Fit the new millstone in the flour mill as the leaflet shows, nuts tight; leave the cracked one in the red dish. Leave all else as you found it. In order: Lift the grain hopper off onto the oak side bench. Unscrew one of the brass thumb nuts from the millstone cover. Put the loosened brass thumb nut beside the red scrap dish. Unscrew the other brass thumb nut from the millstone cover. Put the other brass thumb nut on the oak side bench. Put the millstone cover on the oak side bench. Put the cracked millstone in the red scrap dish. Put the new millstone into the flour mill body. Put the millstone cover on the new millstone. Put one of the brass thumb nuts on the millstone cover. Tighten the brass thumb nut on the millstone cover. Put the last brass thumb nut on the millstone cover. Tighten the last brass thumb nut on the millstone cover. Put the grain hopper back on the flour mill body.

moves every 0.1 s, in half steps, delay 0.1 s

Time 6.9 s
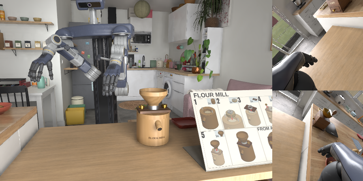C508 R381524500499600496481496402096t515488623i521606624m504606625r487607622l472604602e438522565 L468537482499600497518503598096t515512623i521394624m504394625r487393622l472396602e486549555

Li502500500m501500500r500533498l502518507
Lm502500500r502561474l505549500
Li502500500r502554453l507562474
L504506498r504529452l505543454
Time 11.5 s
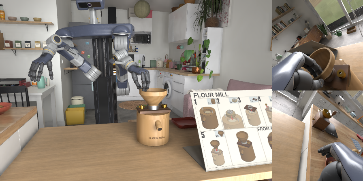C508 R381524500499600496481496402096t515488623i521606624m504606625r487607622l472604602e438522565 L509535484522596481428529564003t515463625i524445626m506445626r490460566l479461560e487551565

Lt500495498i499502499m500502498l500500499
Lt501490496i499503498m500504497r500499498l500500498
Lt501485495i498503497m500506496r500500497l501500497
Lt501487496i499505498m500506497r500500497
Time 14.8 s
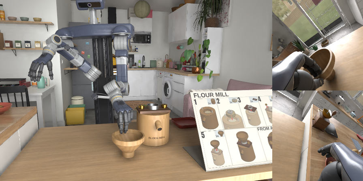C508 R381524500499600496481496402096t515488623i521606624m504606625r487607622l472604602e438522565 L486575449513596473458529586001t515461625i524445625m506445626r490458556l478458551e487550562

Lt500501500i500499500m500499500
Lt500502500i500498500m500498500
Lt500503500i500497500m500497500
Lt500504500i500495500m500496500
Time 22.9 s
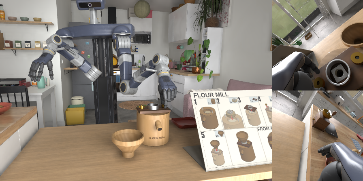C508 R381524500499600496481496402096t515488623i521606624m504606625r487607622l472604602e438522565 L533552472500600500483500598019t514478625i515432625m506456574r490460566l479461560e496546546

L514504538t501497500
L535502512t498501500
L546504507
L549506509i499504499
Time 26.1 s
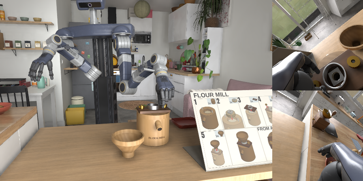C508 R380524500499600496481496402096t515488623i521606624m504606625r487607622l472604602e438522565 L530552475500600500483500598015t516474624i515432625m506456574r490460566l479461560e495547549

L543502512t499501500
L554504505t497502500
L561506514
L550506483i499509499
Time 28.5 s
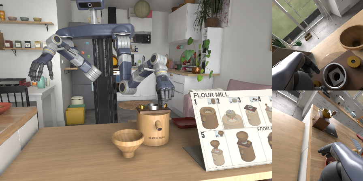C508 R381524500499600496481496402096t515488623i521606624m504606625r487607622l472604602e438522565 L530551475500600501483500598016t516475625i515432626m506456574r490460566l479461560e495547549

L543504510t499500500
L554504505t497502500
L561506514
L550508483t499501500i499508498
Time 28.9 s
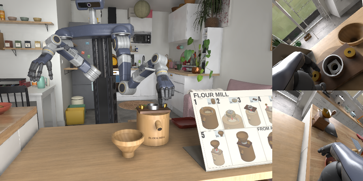C508 R380524500499600496481496402096t515488623i521606624m504606625r487607622l472604602e438522565 L536551479500600500484500599019t516474624i516423627m506456574r490460566l479461560e498546546

L528506440i500511498
L493502451i500503499
L465502484i499500500
L455504489i500499500
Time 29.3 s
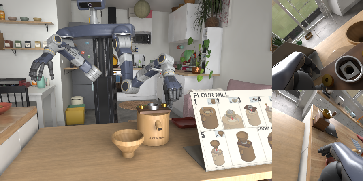C508 R381524500498600496481496402096t515488623i521606624m504606625r487607622l472604602e438522565 L540551472500600501482499598016t510475624i515433625m506456574r490460566l479461560e499544542

L455504483t508497500
L464504519t511491500
L484504557t508488499
L516504546t502497499
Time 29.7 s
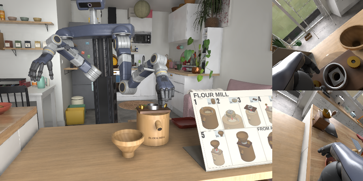C508 R381524500499600496481496402096t515488623i521606624m504606625r487607622l472604602e438522565 L530551475500600501483500598016t516475625i515432625m506456574r490460566l479461560e495547548

L543502508t499500500
L554504485t497502500
L558504484
L537506490i499505500
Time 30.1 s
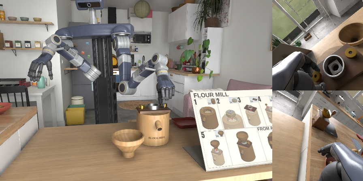C508 R381524500499600496481496402096t515488623i521606624m504606625r487607622l472604602e438522565 L538551476500600500483500599016t515474624i516430625m506456574r490460566l479461560e498545544

L515504495i499502500
hold
hold
hold
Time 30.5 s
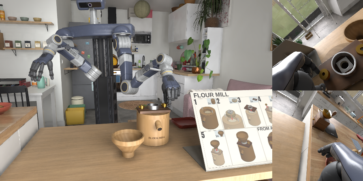C508 R381524500499600496481496402096t515488623i521606624m504606625r487607622l472604602e438522565 L540551476500600500482500598015t515474624i515432625m506456574r490460566l479461560e499545544

hold
L514504479
L518504462
L496504476
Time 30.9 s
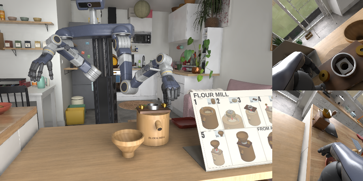C508 R381524500499600496481496402096t515488623i521606624m504606625r487607622l472604602e438522565 L541551473500600500483500598015t515474624i515432625m506456574r490460566l479461560e500544541

L468504497
L454504493t504498500
L453502483
L462504516t511491500
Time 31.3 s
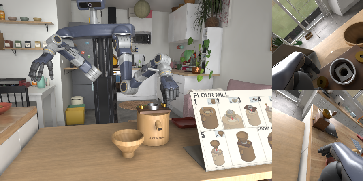C508 R381523500499600496481495402096t515488623i521606624m504606625r487607622l472604602e438522565 L535551472500600501482499598024t507483624i515432625m506456574r490460566l479461560e497545543

L482504557t509487499
L516504546t502496500
L543502512t499501500
L556504508t497502500
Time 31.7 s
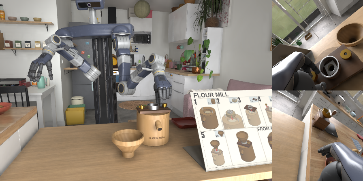C508 R380524500499600496481496402096t515488623i521606624m504606625r487607622l472604602e438522565 L531551479500600500483500599013t518472624i516432625m506456574r490460566l479461560e496547548

L561506516i499501500
L548508483i499509499
L524506438i501510498
L493502451i500503499
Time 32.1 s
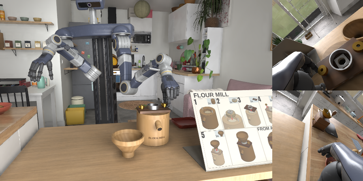C508 R382523500498600495481495402096t515488623i521606624m504606625r487607622l472604602e438522565 L541551474499600500483500598014t515474624i515432625m506456574r490460566l479461560e500544542

L465504484
L455504489i500499500
L457504484t507496500
L470504517t508490500i500499501
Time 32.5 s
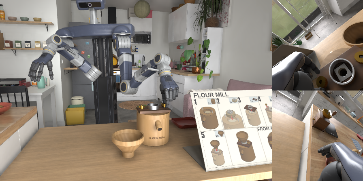C508 R381523500499600496481495402096t515488623i521606624m504606625r487607622l472604602e438522565 L534551472500600501482499598023t512482625i515433625m506456574r490460566l479461560e497545543

L488506559t504492499
L516504546t500498500
L541502510t499501500
L552504505t498502500
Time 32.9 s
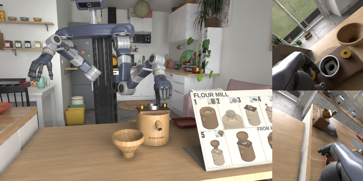C508 R381524500499600496481495402096t515488623i521606624m504606625r487607622l472604602e438522565 L532551479500600500483500599014t517473624i516431626m506456574r490460566l479461560e496547547

L557506516i499503499
L544508480i499511498
L524506438i500510498
L493504451i500503499
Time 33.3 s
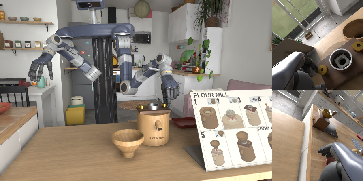C508 R381523500498600496481495402096t515488623i521606624m504606625r487607622l472604602e438522565 L541551476500600500483500598015t515474624i515432625m506456574r490460566l479461560e500544542

L465504484i500499500
L455504489
L458502482t507495500
L470504517t507490499
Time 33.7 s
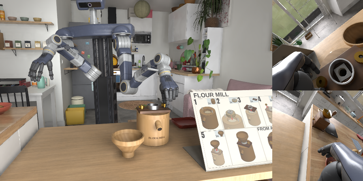C508 R381523500499600496481495402096t515488623i521606624m504606625r487607622l472604602e438522565 L534551472500600501482499598023t513482625i515433625m506456574r490460566l479461560e497545543

L488506559t503492499
L517504548t500498500
L541502512t498501500
L552504505
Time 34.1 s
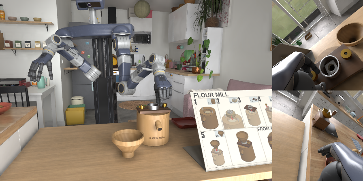C508 R381524500499600496481495402096t515488623i521606624m504606625r487607622l472604602e438522565 L532551479500600500483500599014t517473624i516432625m506456574r490460566l479461560e496547548

L559506518
L540508502i499511499
L511506471i501511499
L487502467i500504500
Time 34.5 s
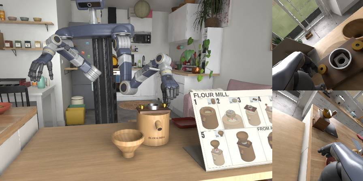C508 R381523500498600496481495402096t515488623i521606624m504606625r487607622l472604602e438522565 L540551479500600500483500598015t515474624i515432625m506456574r490460566l479461560e499545544

L474504479i500499500
L483504492i500498500
hold
hold
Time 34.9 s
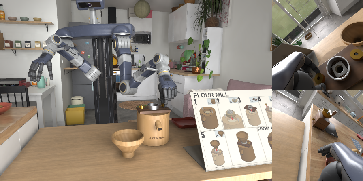C508 R380524500499600496481496402096t515488623i521606624m504606625r487607622l472604602e438522565 L535551475500600500483500598015t515474624i515432625m506456574r490460566l479461560e497546545

hold
hold
hold
Lt500496500i500504500
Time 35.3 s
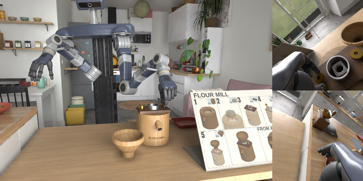C508 R381524500499600496481496402096t515488623i521606624m504606625r487607622l472604602e438522565 L536551476500600500482500598015t515474624i515432625m506456574r490460566l479461560e497546545

hold
Li500502500
Lt500499500i500503499
Lt500494499i501508498m500501498r500500498l500500498
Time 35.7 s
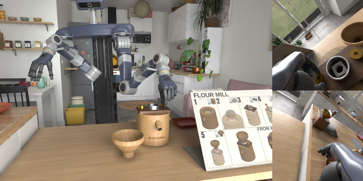C508 R381524500499600496481496402096t515488623i521606624m504606625r487607622l472604602e438522565 L536551475500600500483500598012t515472624i515433626m506456574r490460566l479461560e497546545

Lt501488497i502513496m500500497r500500497l501500497
L504496498t501487496i502514496m500500497r500500497
L504484498t501486496i502514496m500500497r500500497l501499497
L510472501m500500497r500500497
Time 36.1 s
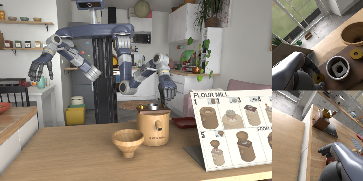C508 R381524500499600496481496402096t515488623i521606624m504606625r487607622l472604602e438522565 L536550475500600500483500598010t515471624i516435625m506456571r490460563l479461557e498545544

L518466506m500500497r500500497l500500498
L532476517m500500497r500500497l500500498
L551498533
L562528540t502487496m500500497r500499497l500499498
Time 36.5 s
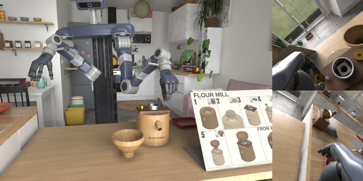C508 R381524500499600496481496402096t515488623i521606624m504606625r487607622l472604602e438522565 L540544479500600500482500598010t515471624i516435625m506456568r490460560l479460554e501544541

L562560540
L555582536m500500497r500499498l500499498
L543596528
L536604524
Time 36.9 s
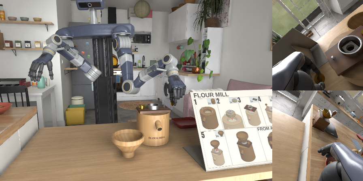C508 R381524500499600496481496402096t515488623i521606624m504606625r487607622l472604602e438522565 L552557487500600501483499598010t515471624i516435625m506456564r490459557l478459552e501546548

L534606520m500499499r500499499l500499499
L532602517
L527598513
L521584508r499499499
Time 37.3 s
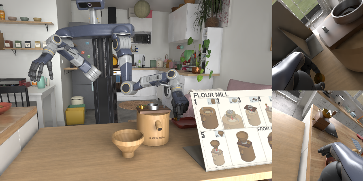C508 R381524500499600496481496402096t515488623i521606624m504606625r487607622l472604602e438522565 L557579491500600501483499599010t515471624i516435625m506455563r490458556l478458551e498548552

L514564505
L510548503
L508540501502498500500
L508530501
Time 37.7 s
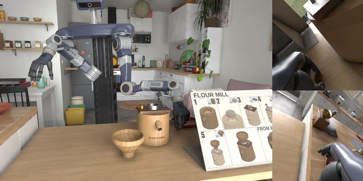C508 R381524500499600496481496402096t515488623i521606624m504606625r487607622l472604602e438522565 L558591492500600501483499599011t515471624i516435625m506455563r490457556l478458551e498548553

hold
hold
hold
hold
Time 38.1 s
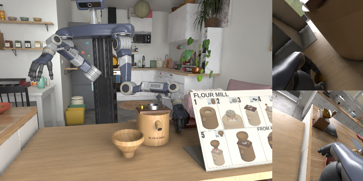C508 R381524500499600496481496402096t515488623i521606624m504606625r487607622l472604602e438522565 L558593492500600501482499598011t515471624i516435625m506455563r490457556l478458551e498548553

hold
L508508501
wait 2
L508510501t501493498i500507498
Lt500499500i500501500
Lt500501500i500498500
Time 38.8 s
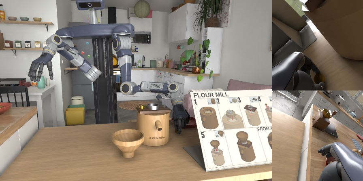C508 R381524500499600496481496402096t515488623i521606624m504606625r487607622l472604602e438522565 L558593492500600501482499598012t515472624i515435625m506455563r490457556l478458551e498548553

L508508503t500502500i501497500
Lt500504500i500496500
L508508501t500507500i500493500m500501503r500501502l500501501
Lt500507500m500501506r500502506l501503503
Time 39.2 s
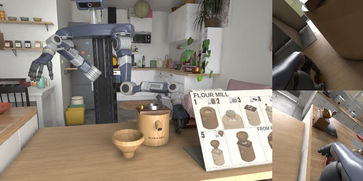C508 R381524500499600496481496402096t515488623i521606624m504606625r487607622l472604602e438522565 L558593493500600501482499598018t515476624i516430625m506455564r490458556l478458551e498548554

Lm500500506r500501505l500501504
Lm500500506r500501503l501501503
Lm500500505r500500502l501501505
L508496501m500501504r500500502
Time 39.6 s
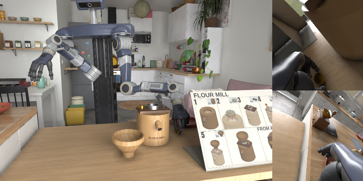C508 R381524500499600496481496402096t515488623i521606624m504606625r487607622l472604602e438522565 L558593493500600501482499598024t515480624i516426625m506456572r490460561l478461556e498548554

L508476501r500500502l500500504
L504452498500500500500r500500502l500500502
L501430494r500500502
L495414489r500500502
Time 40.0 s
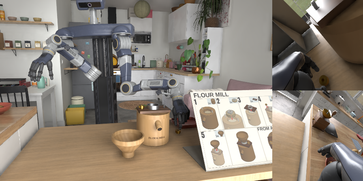C508 R381524500499600496481496402096t515488623i521606624m504606625r487607622l472604602e438522565 L558581492500600501483499598024t515481624i516426625m506457574r490459564l478461559e498548553

L487406487r500500502
L480404484
L472404479
L460408476
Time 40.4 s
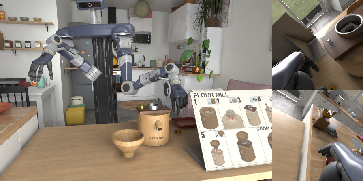C508 R381524500499600496481496402096t515488623i521606624m504606625r487607622l472604602e438522565 L552559488500600501482499598024t515481624i516426625m506457574r490460566l478461559e500546548

L450416473
L437426468
L427438465
L417452462
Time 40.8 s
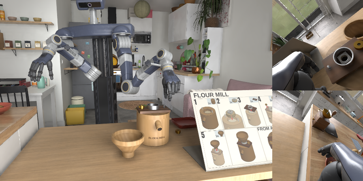C508 R381524500499600496481496402096t515488623i521606624m504606625r487607622l472604602e438522565 L537542482500600501482499598024t515481624i516426625m506457574r490459566l478461559e500544543

L412468459
L412482459
L417496462
L437512470
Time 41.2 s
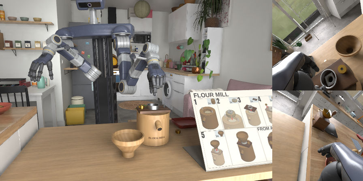C508 R381524500499600496481496402096t515488623i521606624m504606625r487607622l472604602e438522565 L517537474500600501482499598024t515481624i516426625m506457574r490459566l478461559e495544541

L464528480
L485530490
hold
hold
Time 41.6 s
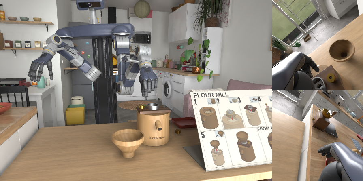C508 R381524500499600496481496402096t515488623i521606624m504606625r487607622l472604602e438522565 L512541471500600501482499598024t515481624i516426625m506457574r490459566l478461559e493546544

hold
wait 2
L504504496
hold
hold
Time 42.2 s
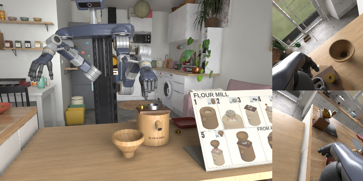C508 R381524500499600496481496402096t515488623i521606624m504606625r487607622l472604602e438522565 L512541471500600501482499598024t515481624i516426625m506457574r490459566l478461559e493546544

hold
L504516498t500496500i499504500
L504530498
L502542498500500498500t500496500i500504500
L502546496t500497500i500504500
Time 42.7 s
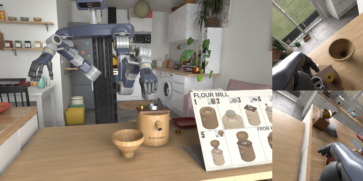C508 R381524500499600496481496402096t515488623i521606624m504606625r487607622l472604602e438522565 L512544471500600501482499598019t515477624i515429625m506457574r490459566l478461559e492547548

L502540496t500499500
L504532496t501494499i501507499m500500499r500500498l500499499
L508520483t500500501i500501500m500500501r500501500l501500500
L507508471t500495499i500505499m500500499r500500499l501500499
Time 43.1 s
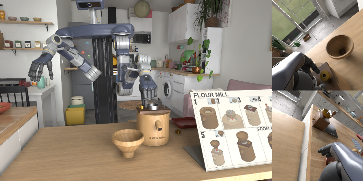C508 R381524500499600496481496402096t515488623i521606624m504606625r487607622l472604602e438522565 L512552470500600500482500598013t515473624i516434625m507457573r490460565l478461559e491548551

L490504481t499501501i499498501m500500501r500500501l500500501
L473504493t501498500
L465504490
L463504488t508495500i500499500
